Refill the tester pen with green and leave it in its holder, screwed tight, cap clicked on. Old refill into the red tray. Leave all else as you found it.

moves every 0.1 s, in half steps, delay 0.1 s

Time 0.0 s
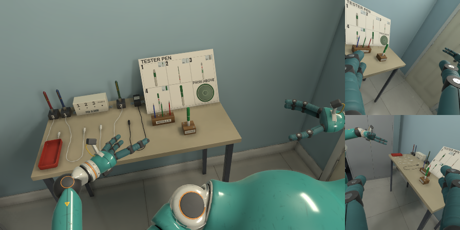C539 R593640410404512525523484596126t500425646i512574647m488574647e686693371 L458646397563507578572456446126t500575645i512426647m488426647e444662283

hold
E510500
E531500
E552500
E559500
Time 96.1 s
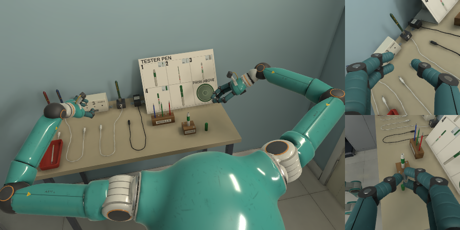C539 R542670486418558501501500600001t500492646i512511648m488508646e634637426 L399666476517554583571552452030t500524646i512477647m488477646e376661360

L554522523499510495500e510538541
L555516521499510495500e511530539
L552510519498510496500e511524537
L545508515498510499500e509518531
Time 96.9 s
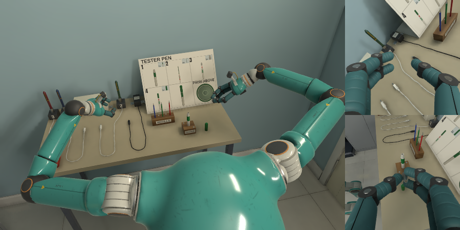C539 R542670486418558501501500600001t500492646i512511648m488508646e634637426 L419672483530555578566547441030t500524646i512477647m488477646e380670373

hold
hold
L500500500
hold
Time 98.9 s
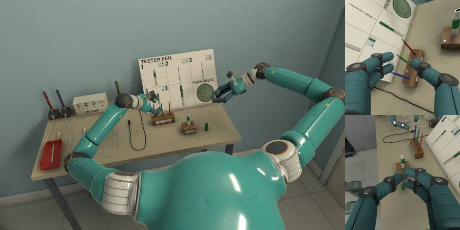C539 R542670486418558501501500600001t500492646i512511648m488508646e634637426 L472682496549558565540551424030t500524646i512477647m488477646e400679405

hold
L508512521t500495500i500506500m500504500
L518524541
L521526538m500504501
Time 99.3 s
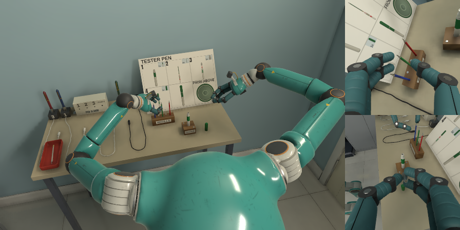C539 R542670486418558501501500600001t500492646i512511648m488508646e634637426 L474684500549558565540551424023t500520646i512481647m488480646e403680408

L517518526t500496499i500503499m500503500
L509510512501500498500t500499500i500501500
hold
hold
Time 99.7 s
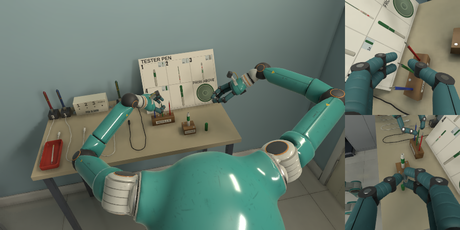C539 R542670486418558501501500600001t500492646i512511648m488508646e634637426 L476687504550557565540551424019t500518646i512483647m488482646e406681410

L500500500
hold
L501502503
L501504505
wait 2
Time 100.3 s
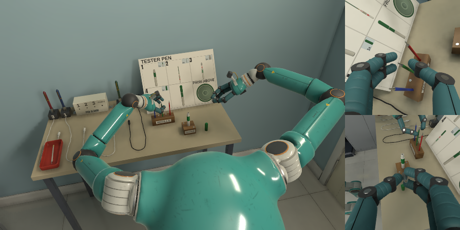C539 R542670486418558501501500600001t500492646i512511648m488508646e634637426 L476688505550557565540551424019t500518646i512483647m488482646e406682410

hold
Lt500493500m500506500
hold
Lt500492500m500506500
Lm500507499
Lm500506499
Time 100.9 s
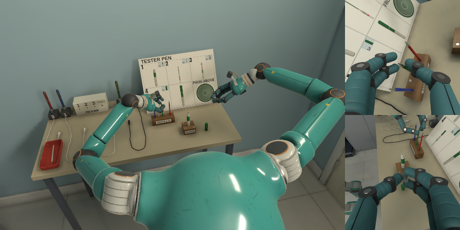C539 R542670486418558501501500600001t500492646i512511648m488508646e634637426 L476687505550557565540551424007t500510646i512483647m488489646e406682410

hold
hold
Lt500499499m500504499
Lm500505499
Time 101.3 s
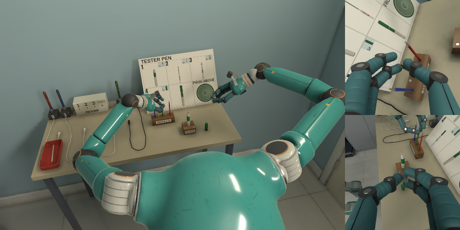C539 R542670486418558501501500600001t500492646i512511648m488508646e634637426 L476687505550557565540551424005t500510646i512483647m488492646e406682410

Lt500498499m500506498
hold
Lt500497499m500505497
L500498500m500504497
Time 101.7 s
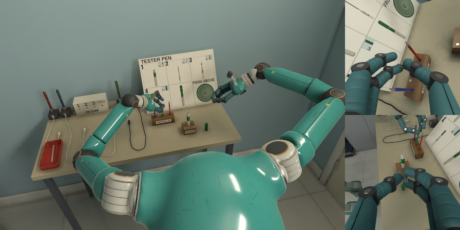C539 R542670486418558501501500600001t500492646i512511648m488508646e634637426 L476687505550557565540551424004t500510645i512483647m488495646e406682410

L500480500
L500456500
L501436498
L501426498e507464520
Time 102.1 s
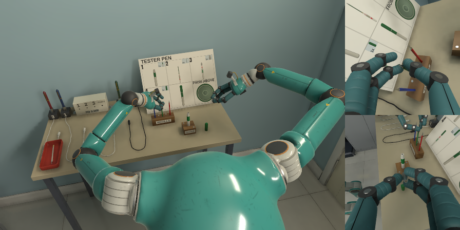C539 R542670486418558501501500600001t500492646i512511648m488508646e634637426 L476679505550557565540552424003t500509645i512483647m488495644e406677412

L501416498e510458522
L505412496500502500500e509452524
L515420490500506500500
L530434481500510500500
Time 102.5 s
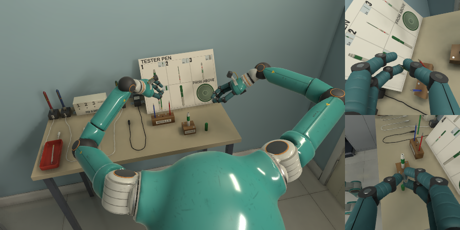C539 R542670486418558501501500600001t500492646i512511648m488508646e634637426 L478661504551557564539551424003t500509645i512483647m488495644e408668417

L548452470500516500500
L563474461500522500500
L572490457500524500500
L576500454500524500500
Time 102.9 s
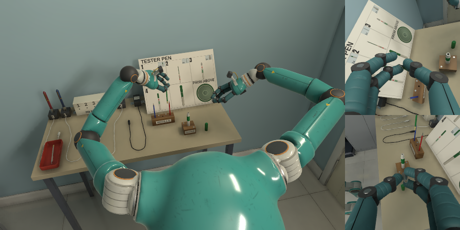C539 R542670486418558501501500600001t500492646i512511648m488508646e634637426 L489654497558557558529551419003t500509645i512483647m488495644e412664421

L572508457500524500500
L563512461500522500500
L549518469500516500500
L537522478500512500500
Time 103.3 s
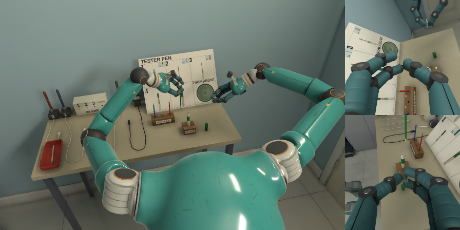C539 R542670486418558501501500600001t500492646i512511648m488508646e634637426 L505656487567557546514552416003t500509645i512483647m488495644e417666423

L521516489
hold
hold
hold
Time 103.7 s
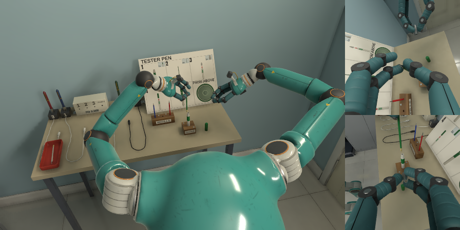C539 R542670486418558501501500600001t500492646i512511648m488508646e634637426 L508658485569557544512551415003t500509645i512483647m488495644e418667423

L505504503
L510506506
L509504505
hold
hold
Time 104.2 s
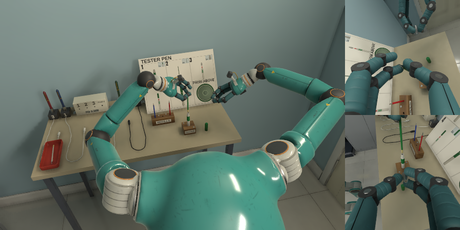C539 R542670486418558501501500600001t500492646i512511648m488508646e634637426 L509659486569557544512552415003t500509645i512483647m488495644e419668424

hold
L500504500
L500508500
L500510500
L500508500
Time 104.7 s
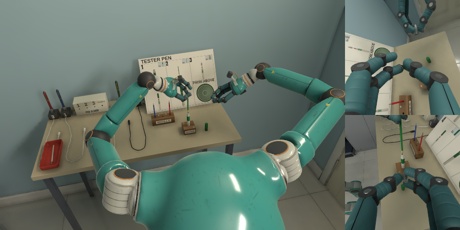C539 R542670486418558501501500600001t500492646i512511648m488508646e634637426 L509660486569557544512551415003t500509645i512483647m488495644e418669423

L500506500
L500506500
L500504500
hold
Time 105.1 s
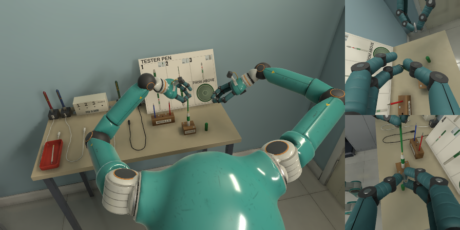C539 R542670486418558501501500600001t500492646i512511648m488508646e634637426 L509662486569557544512551415003t500509645i512483647m488495644e418669423

hold
L499514502e504516498
L501528503
L501540503
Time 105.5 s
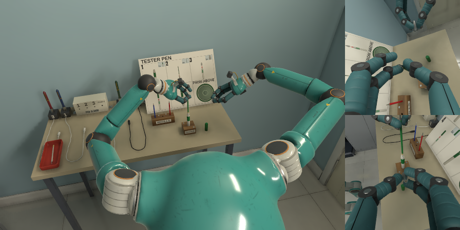C539 R542670486418558501501500600001t500492646i512511648m488508646e634637426 L509665486569557544512551415003t500509645i512483647m488495644e419672423

L499546502
L499556502
L500556500
L500554500
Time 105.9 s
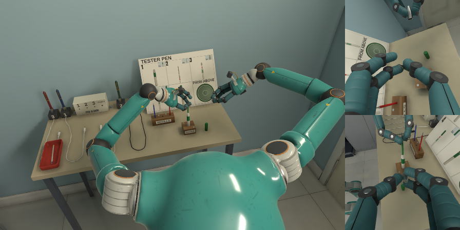C539 R542670486418558501501500600001t500492646i512511648m488508646e634637426 L509676486569557544512551415003t500509645i512483647m488495644e418679420

L500550500
L500542500
L499534502
L499520502
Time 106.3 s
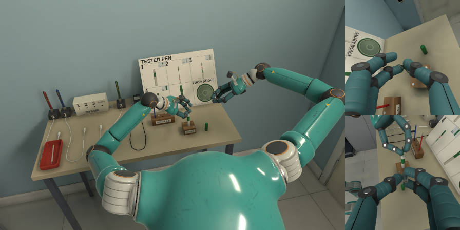C539 R542670486418558501501500600001t500492646i512511648m488508646e634637426 L509686486569557544512552415003t500509645i512483647m488495644e417684417

hold
hold
R493500500499498486500 Lt500499500m500499501
R487498499500498469500 Lt500499500
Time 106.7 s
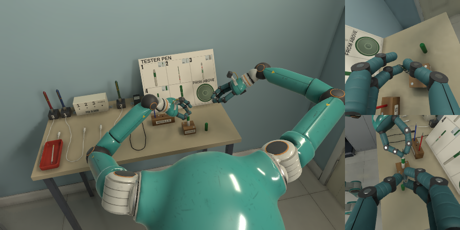C539 R541670486423564500500500600001t500492646i512511648m488508646e633637427 L509686486569557544512551415004t500509646i512483647m488494645e417684417

R484498500501500463500 Lt500501500i500499500m500499500
R486498501501502463500 L497498498t500503500i500497500m500499499
R486498501501500463500 L486490489499498497500t500504500i500496500m500498499
R483498501501500463500 L474486482498498492500t500505500i500495500m500496500
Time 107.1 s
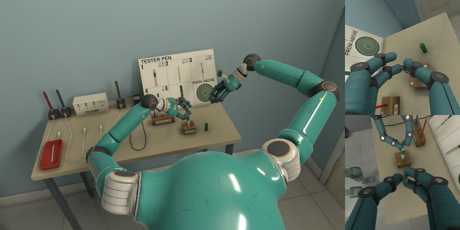C539 R539670486440580501501500600001t500492646i512511648m488508646e625631433 L508685486569557544512551415008t500512646i512481647m488493645e416684416

R483498501500500465500 L471494483496498484500t500514500i500489500m500486501
R484498500500500465500 L477504488493496477500t500515500i500489500m500483502
R486500501501500463500e444470527 L485516494489494472500i500494500
R484500500501500463500e441468525 L490526497487492467500i500501500m500492501
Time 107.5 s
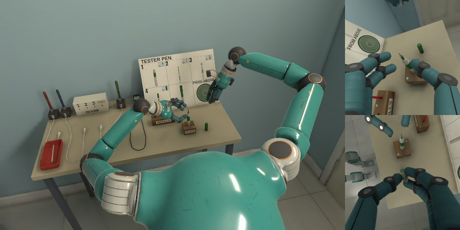C539 R536670486468595500501500600001t500492646i512511648m488508646e614626440 L503687482577546544525541412036t500527646i512470647m488476646e411690409

R484498500501500463500 L492530498488492465500
R484500500501500463500 L492528498488492465500m500498500
R483502501500500465500 L493530496487492467500
R485500502502496466500 L493530496487492467500m500499500
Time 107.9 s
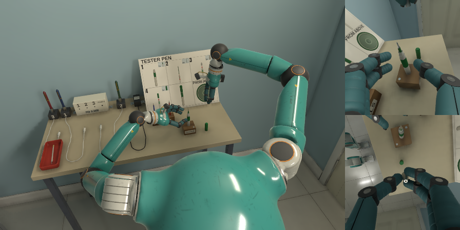C539 R532670486494600500500500600001t500492646i512511648m488508646e599621445 L502693482585529545539524411037t500528646i512473647m488474647e412702399

R491500499502468478500 L492528498488492465500
R497498498500440493500 L492530498488492465500
R500500500500426500500 L495530497489494468500
R502500501500430500500e502504501 L495528497490494471500
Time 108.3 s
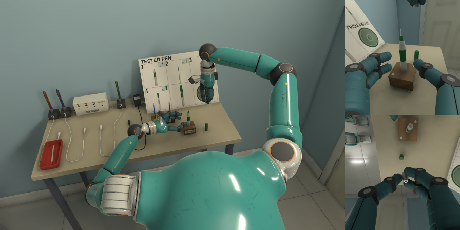C539 R532670486500600500463500593001t500492646i512511648m488508646e594621447 L501698481587513547547507412037t500528646i512473647m488474647e416712390

R500500500500456500500 L497518498493494480500
L498506499
R500500500
hold
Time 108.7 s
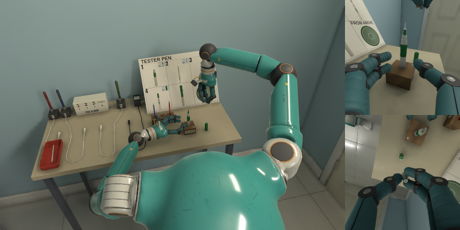C539 R532670486500600501446500584001t500492646i512511648m488508646e594621447 L500700481587507549549500413037t500528646i512473647m488474647e419716387

hold
hold
R500500500498468499500 L522500511t500495500i500506500m500505500
R495502501498440499500 L540502519500502500500
R463510508500456500500 L540502519t500495500i500506500m500505500
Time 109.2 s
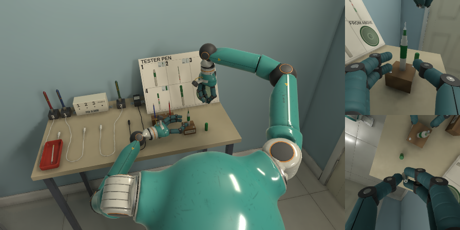C539 R531671487500600500426500567001t500492646i512511648m488508646e594622448 L506700483587507548548500412029t500524646i512478647m488477647e421716390

R431520515 L529502515t500495500i500506500m500505500
R421526516e425508516 L515500506t500495500i500506500m500505500
R434528514 Lt500495500i500506500m500505500e509504501
R463516508 L502500501t500495500i500506500m500505500
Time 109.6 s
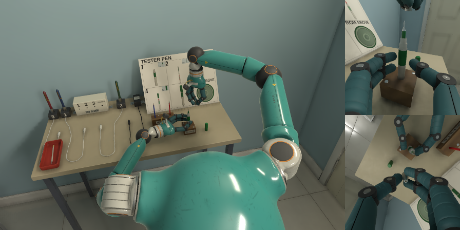C539 R516675490501600500424501565001t500492646i512511648m488508646e579624451 L508700485587507548548500412019t500519646i512484647m488482647e424716392

L502500501t500495500i500506500m500505500
R500502500 Lt500495500i500506500m500505500
Lt500497500i500506500m500505500
Lt500498499i500502499m500501500
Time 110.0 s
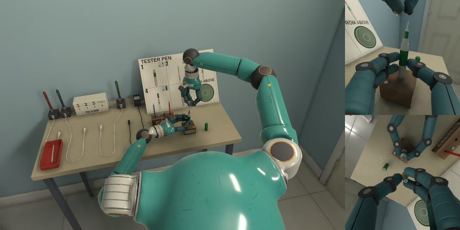C539 R515676490500600500424500565001t500492646i512511648m488508646e578625451 L509700485587507548548500413011t500515646i512488648m488487647e425716392

Lt500493497i500506497m500504498
Lt500487494i500510495m500508496
Lt500484493i500513494m500511495
hold
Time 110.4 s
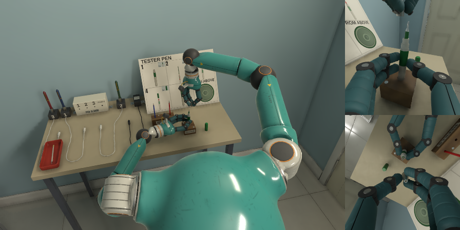C539 R515676490500600500424500565001t500492646i512511648m488508646e578625451 L509700485587507548548500413008t500514645i512489647m488488646e425716392

hold
hold
R491500488497500505500
R484502476497500510500
R484506476498500508500
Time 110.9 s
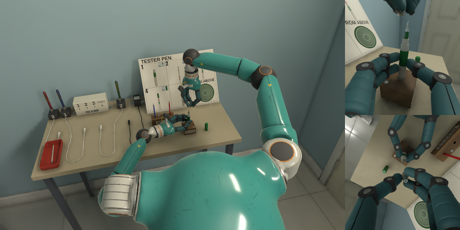C539 R513676488497600499424498565001t500492646i512511648m488508646e579625451 L509700485587507548548500412008t500514645i512489647m488488646e425716392

R488510481497500505500
R493516491498500503500
R498520496
R500522500
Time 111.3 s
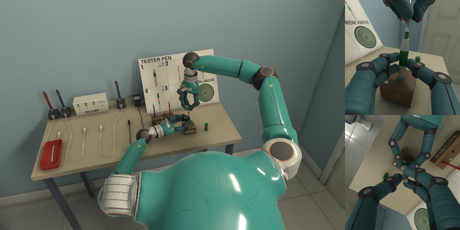C539 R511680485494600498424497565001t500492646i512511648m488508646e580627452 L509700485587507548548500413008t500514645i512489647m488488646e425716392

R500522500
R500516500
R500510500
R500510500
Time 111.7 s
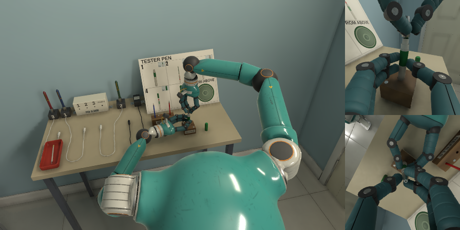C539 R511683485494600498424497565001t500492646i512511648m488508646e580629452 L509700485587507548548500413008t500514645i512489647m488488646e425716392

R500508500
R500504500
hold
hold
R499502497501500494500
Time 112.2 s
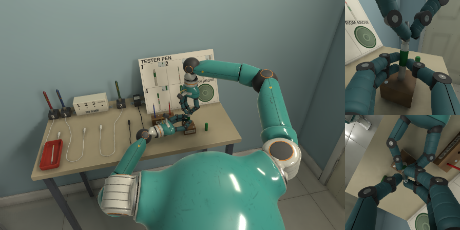C539 R511684485494600498424497565001t500492646i512511648m488508646e581629452 L509700485587507548548500413008t500514645i512489647m488488646e425716392

R498504496504508489500
R498502496503544490500
R498500496502584497500t500499499i500498499
R498500496500604500500t500498499e496486495 L500500500
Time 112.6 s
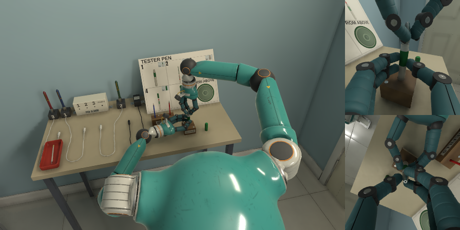C539 R511685485500600500441500581001t500492646i512511648m488509647e578628452 L509700485587507548548500412008t500514645i512489647m488488646e425716392

R497500498500606500500
R496500500502606501500
R496500500502608501500i500498499
R498500499500606500500t500501500e490484497
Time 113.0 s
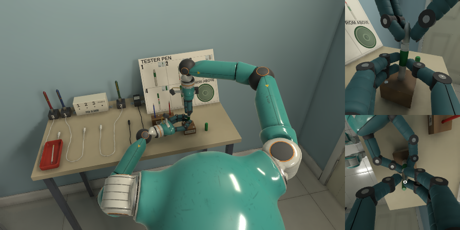C539 R510685484500600500528500596002t500490645i512510647m488509646e577625452 L509700485587507548548500412008t500514645i512489647m488488646e425716392

R497500501500606500500
R497500501502608501500
R499502502502608501500
R498500503502608501500
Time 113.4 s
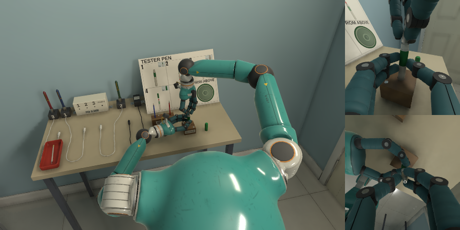C539 R509685485500600500584500555002t500490645i512510647m488508646e575622451 L509700485587507548548500412008t500514645i512489647m488488646e425716392

R498500503500606500500t500502500i500500501e491486495
R501500503500606500500
R501500503502606501500t500503501
R502500504502606501500i500500499e494482494
